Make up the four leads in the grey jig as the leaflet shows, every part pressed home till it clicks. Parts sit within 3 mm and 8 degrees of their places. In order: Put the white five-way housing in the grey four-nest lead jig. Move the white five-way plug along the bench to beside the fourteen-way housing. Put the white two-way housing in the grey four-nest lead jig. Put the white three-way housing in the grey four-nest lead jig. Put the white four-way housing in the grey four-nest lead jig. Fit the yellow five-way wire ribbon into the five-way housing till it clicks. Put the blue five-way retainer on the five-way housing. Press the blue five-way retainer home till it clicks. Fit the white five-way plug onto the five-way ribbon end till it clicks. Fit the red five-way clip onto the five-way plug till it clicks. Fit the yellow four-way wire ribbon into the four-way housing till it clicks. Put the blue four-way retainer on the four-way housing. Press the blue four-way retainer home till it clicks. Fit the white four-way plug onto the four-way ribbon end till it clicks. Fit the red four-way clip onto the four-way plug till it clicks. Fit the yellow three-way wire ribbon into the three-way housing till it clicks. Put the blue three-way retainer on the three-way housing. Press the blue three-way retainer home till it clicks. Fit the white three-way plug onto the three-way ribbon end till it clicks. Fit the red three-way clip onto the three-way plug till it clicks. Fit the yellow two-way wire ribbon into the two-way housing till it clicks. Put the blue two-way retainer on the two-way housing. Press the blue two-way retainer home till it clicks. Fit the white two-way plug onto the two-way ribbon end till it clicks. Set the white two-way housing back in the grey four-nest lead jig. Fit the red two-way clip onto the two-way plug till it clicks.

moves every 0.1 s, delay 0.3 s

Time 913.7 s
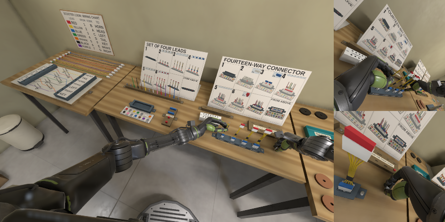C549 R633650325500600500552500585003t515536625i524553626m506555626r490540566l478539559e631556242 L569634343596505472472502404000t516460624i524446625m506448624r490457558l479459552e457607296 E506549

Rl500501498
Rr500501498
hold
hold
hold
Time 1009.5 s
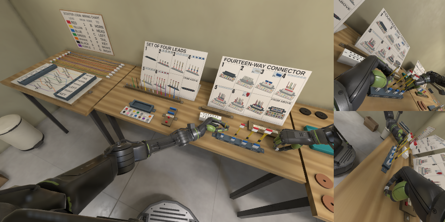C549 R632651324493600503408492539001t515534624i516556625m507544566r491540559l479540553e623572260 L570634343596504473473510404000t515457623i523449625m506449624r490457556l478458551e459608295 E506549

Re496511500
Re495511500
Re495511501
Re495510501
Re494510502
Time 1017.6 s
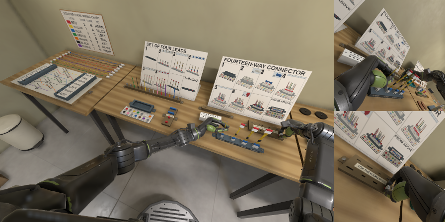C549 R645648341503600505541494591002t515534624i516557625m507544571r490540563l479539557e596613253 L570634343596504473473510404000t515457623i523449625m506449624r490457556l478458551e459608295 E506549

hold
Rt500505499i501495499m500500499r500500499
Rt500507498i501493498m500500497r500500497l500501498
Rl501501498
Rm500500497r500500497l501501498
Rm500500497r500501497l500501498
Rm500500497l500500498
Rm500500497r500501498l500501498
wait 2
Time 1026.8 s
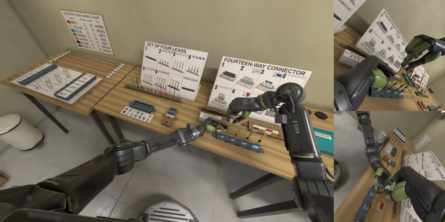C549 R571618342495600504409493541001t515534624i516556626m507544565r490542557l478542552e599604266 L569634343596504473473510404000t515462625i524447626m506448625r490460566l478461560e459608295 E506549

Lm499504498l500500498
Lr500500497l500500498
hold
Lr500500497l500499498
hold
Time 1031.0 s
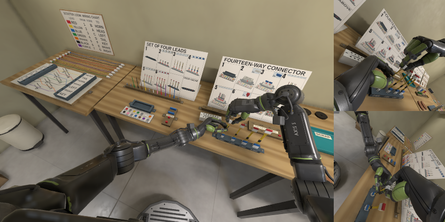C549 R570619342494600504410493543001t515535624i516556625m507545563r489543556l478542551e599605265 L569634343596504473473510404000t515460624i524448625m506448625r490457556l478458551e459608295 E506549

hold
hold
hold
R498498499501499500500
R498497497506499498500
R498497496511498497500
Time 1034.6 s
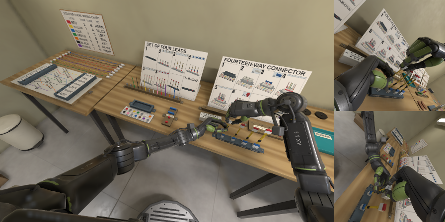C549 R570620341497598519409490540001t515535624i516556625m507545563r489543556l478542551e600608259 L569634343596504473473510404000t515460624i524448625m506447625r490457556l478458551e459608295 E506549

R499504499 Lt502493498
R499503499
hold
hold
hold
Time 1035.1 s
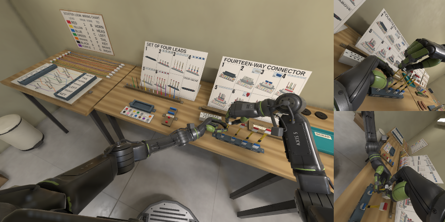C549 R571621342497598519409490540000t514535624i516556625m507545563r489543556l478542551e599608259 L569634343596504473473510404000t515461624i524448625m506447625r490457556l478458551e459608295 E506549

Rt503514495i503485494
Rt504519493i504481491
R499498499t504520493i504480491
hold
hold
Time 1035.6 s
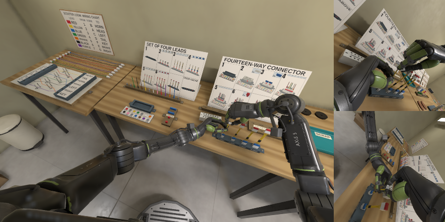C549 R570622341498598519409490540000t515535624i516555625m507545563r489543556l478542551e599608259 L569634343596504473473510404000t515461624i524448625m506447625r490457556l478458551e459608295 E506549

R499496499t502517494i503484493
R499494499499500500500t502514495i503486495
R499492500497500501500t502513496i502488496
R499491501494500503500t502511497i502489496
R500492502490500504500t502510497i501489496 Li499503499m500504497
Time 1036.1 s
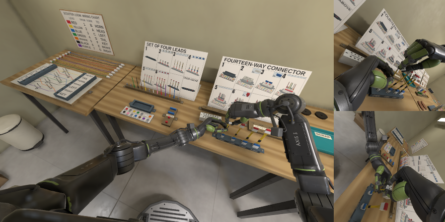C549 R571621341497598519409490540000t515535624i516555625m507545563r489543556l478542551e599608259 L569634343596504473473510404000t516461624i524448625m506447625r490457556l478458551e459608295 E506549

R501493503488500505500i501490496
R500494502490500504500t501509498i501491497
R499495500494500502500
hold
R499498499t501509497i501491497
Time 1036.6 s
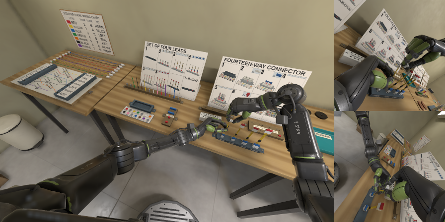C549 R571618342490599502409490541001t516534624i516556625m507545563r489543556l478542551e599603267 L569634343596504473473510404000t516461624i524448625m507448624r490457556l478458551e459608295 E506549

hold
hold
hold
hold
hold
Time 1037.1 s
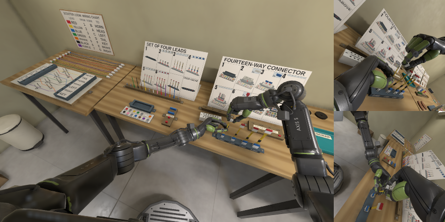C549 R571617342490599500409491541001t516535624i516556626m507545563r489543556l478542551e599603268 L569634343596504473473510404000t516461624i524448625m507448624r490457556l478458551e459608295 E506549

R501499505
R503500511
R503502511
R502505508
R500507503
R499507498 Lt500492497m499503499
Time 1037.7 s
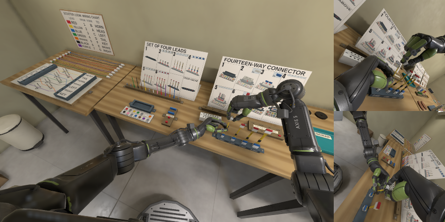C549 R572617346490599500409491541001t516535624i516556626m507545563r489543556l478542551e598601271 L569634343596504473473510404000t516461624i524448625m507448624r490457556l478458551e459608295 E506549

R498504495e497505497
R497500494
R496498494
R497498494t500508498
R498499495
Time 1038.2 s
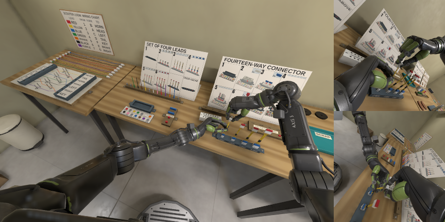C549 R572621346490599500409491541001t516535624i516556626m507545563r489543556l478542551e597603270 L569634343596504473473510404000t515460624i524448625m506447625r490457556l478458551e459608295 E506549

R498499495
R497498495i501492497
R497498496
R498498497
hold
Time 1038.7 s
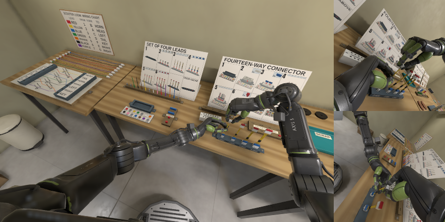C549 R571621344490599500409491541001t515534624i516556625m507545563r489543556l478542551e598603268 L569634343596504473473510404000t515460624i524448625m506447625r490457556l478458551e459608295 E506549

R500498500
R500497502
R500493502
R499490501
R499492500
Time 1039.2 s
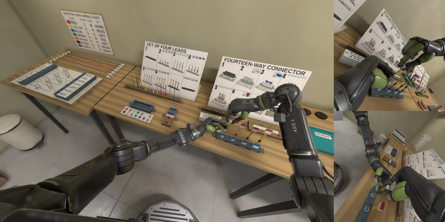C549 R571620343490599500410491542001t515534624i516556625m507545563r489543556l478542551e598604268 L569634343596504473473510404000t515460624i524448625m506447625r490457556l478458551e459608295 E506549

hold
hold
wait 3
R500500500 L499498499498500501500
R500502501 L499498499496500502500
R500504501 L499499499495500502500
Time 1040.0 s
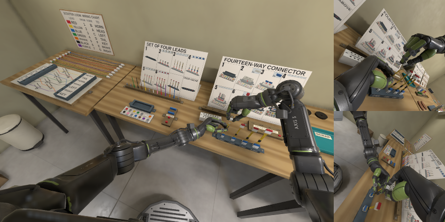C549 R571618344490599500409491541001t515534624i516556625m507545563r489543556l478542551e598602269 L569634343596504473473510404000t515460624i524448625m506447625r490457556l478458551e459608295 E506549

R499505500 L499499499496500501500
R498504498t502509497
R498502497
R498500497
R498499496
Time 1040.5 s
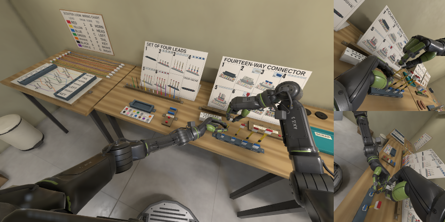C549 R572620345490599500409491542001t515534624i516556625m507545563r489543556l478542551e598603269 L569634343596505473473503404000t515460623i524448625m506447625r490457556l478458551e457607296 E506549

R498499496
R498499497
hold
hold
R499498500
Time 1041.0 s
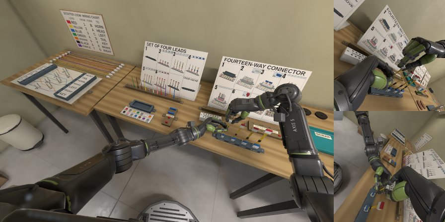C549 R571621343490599500409491541001t515535624i516556625m507545563r489543556l478542551e598604268 L569634343596505473473503404000t515460623i524448625m506447625r490457556l478458551e457607296 E506549

R500497501
R500493502
R500489501 Lt501493498m500505498
R499491500
hold
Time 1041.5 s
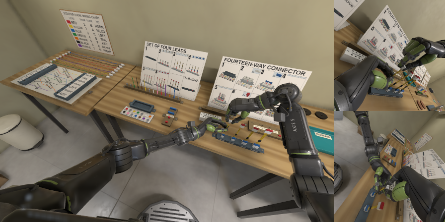C549 R571621343490599500410491542001t515535624i516556625m507545563r489543556l478542551e598603268 L569634343596505473473503404000t515460623i524448625m506447625r490457556l478458551e457607296 E506549

R499499499
hold
hold
hold
hold
hold
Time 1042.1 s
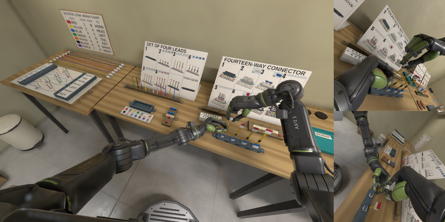C549 R571618344490599500409491541001t515535624i516556625m507545563r489543556l478542551e599602269 L569634343596505473473503404000t515460624i524448625m506448625r490457556l478458551e457607296 E506549

R499490499t500508498
R501482499500502500500
R512483498500507500500t500507498i501493498
R524489497499512500500t501507498e508498493
R533499496499516501500r500500501
R537509496499517501500m500500501
R537514496498517500500
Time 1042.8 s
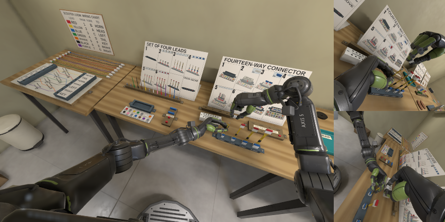C549 R575612344490599500413491548001t515534624i516556626m507545563r489543556l478542551e600600269 L569634343596505473473503404000t515461624i524448625m506448625r490457556l478458551e457607296 E506549

R535515497499518500500
R533515498499518500500
R531514498499518500500
R531514498499518500500e501505488
R530514498499518501500
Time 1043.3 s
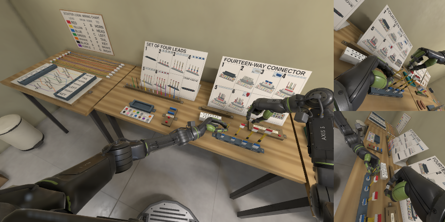C549 R597620342488599501436491576001t515534624i516556626m507545564r490543557l478542551e606602258 L569634343596505473473503404000t515461624i524448625m506448625r490457556l478458551e457607296 E506549

R529513498500518501500
R529512498500518500500
R528511498499517500500
R528511499499517500500
R527510499500518500500
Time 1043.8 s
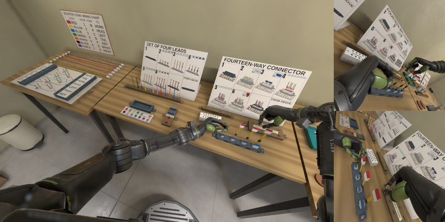C549 R614628342487599504465492593001t515534624i516556626m507545564r490543557l478542551e607604251 L569634343596505473473503404000t515461624i524448625m506448625r490457556l478458551e457607296 E506549

R526509498500518501500
R526507498500518501500
R526507499500518500500
R525506499500518500500
R524505498499518501500
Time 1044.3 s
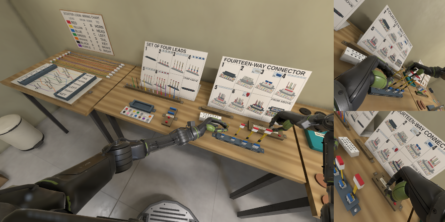C549 R628633341486599507495493600001t515534624i516556626m507545564r490543557l478542551e607605249 L569634343596505473473503404000t515461624i524448625m506448625r490457556l478458551e457607296 E506549

R524504498500518501500
R522504499500517500500
R514510499500513500500e493505505
R506514499500509500500e489509505
R501516499500505500500e491508503
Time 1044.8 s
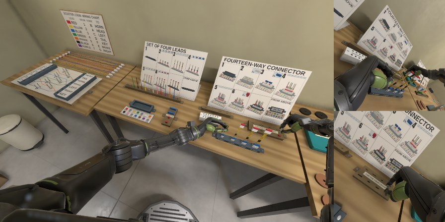C549 R642637341487599510529494596001t515534624i516556626m507545564r490543557l478542551e607606248 L569634343596505473473503404000t515461624i524448625m506448625r490457556l478458551e457607296 E506549

R499514499e494504502
R499508499500500499500
hold
hold
hold
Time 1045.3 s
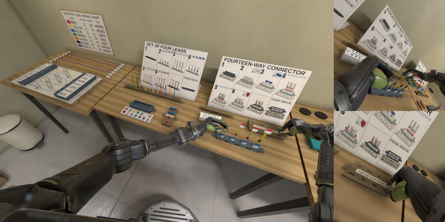C549 R645645341488599512540494592001t515534624i516556626m507545564r490543557l478542551e603609250 L569634343596505473473503404000t515461624i524448625m506448625r490457556l478458551e457607296 E506549

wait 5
R500500498t502505499i501494498m500499501l501500501
R500502497t502504499i501495498m500499502r500499502l501499502
R500502497i500496499m500499502
R499502499t500504499i500497499m500500503r500499502l500499502
Rt500503499r500499502l500499502
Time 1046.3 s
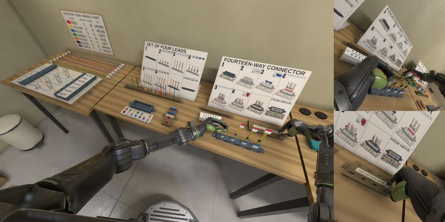C549 R645646341488599511539494592001t515534624i516556626m507544565r490543557l478541552e603609250 L569634343596505473473503404000t515461624i524448625m506448625r490457556l478458551e457607296 E506549

R498500499500500499500m500500503r500499502
R498499499499500496500i501497499r500500502l501500502
R497498499497500492500i500498499r500500502 Lt502492498
R497498500496500490500m500500501e495504503
R497499500496500491500t500502500
